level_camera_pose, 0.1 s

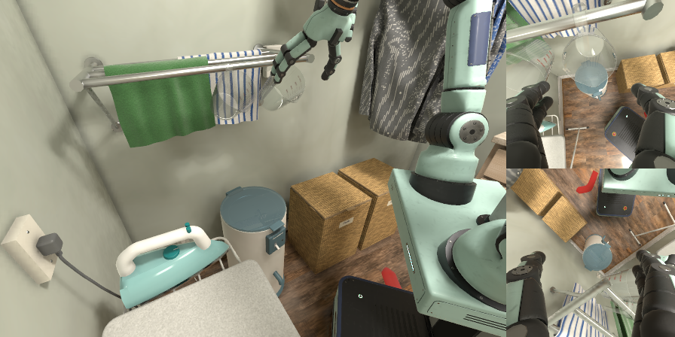R 298 35 875, 0 100 0, -33 0 -94, 152, tips 0 -92 177, 15 90 178, -15 90 178. L 137 123 696, -29 83 47, 92 12 37, 143, tips 0 83 176, 15 -81 178, -15 -82 178. Camera 1425, -2 53 85, 100 4 0
R574509469500600500467500406152t500500500i500500500m500500500 L534531424471583547592512537143t500500500i500500500m500500500

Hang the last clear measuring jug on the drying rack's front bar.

L537529419471584546592511537142
